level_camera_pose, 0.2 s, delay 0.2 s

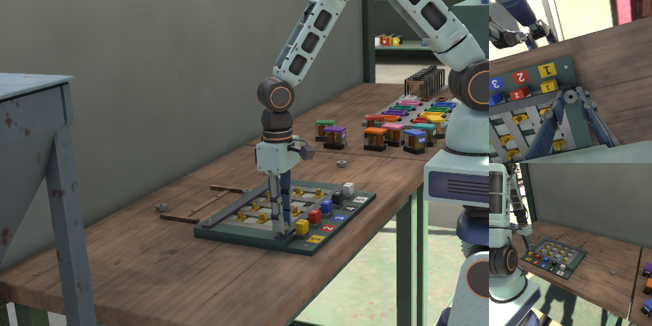R 45 591 1540, 0 100 0, -48 0 -88, 27. Base. Camera 1539, -2 28 96, 100 6 0
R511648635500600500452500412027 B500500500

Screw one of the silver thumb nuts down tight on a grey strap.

R511648635500600500452500412000
